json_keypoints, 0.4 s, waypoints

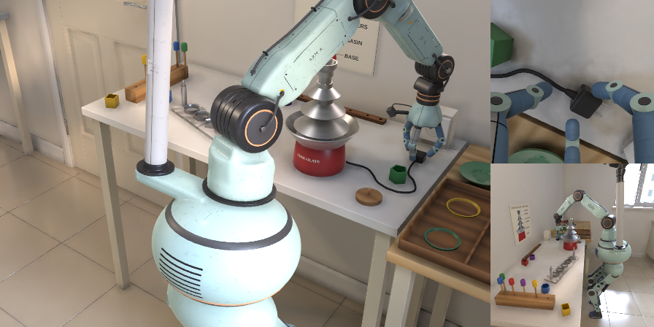R 494 -211 39, -4 0 -100, 100 2 -4, 52, tips 0 -34 147, 29 17 147, -29 17 147. Base. Camera -895 -635 828, 69 51 -52, 59 -80 0
{"arm": {"points": [499.2, -210.2, 159.0, 458.0, -211.4, 40.7, 529.7, -209.9, 37.5], "thumb": [0.0, -34.2, 146.7], "index": [29.1, 16.7, 146.6], "middle": [-29.3, 17.3, 146.6]}, "base": [0.0, 0.0, 0.000]}

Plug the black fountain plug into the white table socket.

{"arm": {"points": [499.8, -210.4, 145.1, 458.2, -211.1, 26.9, 530.3, -210.1, 23.5], "thumb": [0.0, -34.5, 147.0], "index": [29.4, 16.9, 146.7], "middle": [-29.6, 17.5, 146.7]}, "base": [0.0, 0.2, 0.000]}
